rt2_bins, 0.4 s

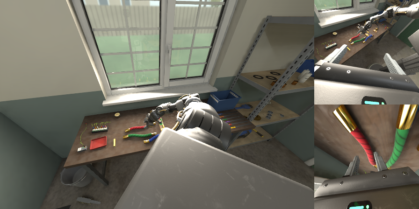R 484 -569 68, 54 3 -84, -53 79 -31, 44. L 552 42 543, -23 -84 -49, -97 23 5, 110. Camera 90 -75 834, 36 -67 -64, -88 -48 0

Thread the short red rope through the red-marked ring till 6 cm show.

0 138 130 103 132 127 128 153 128 128 128 128 128 128 0
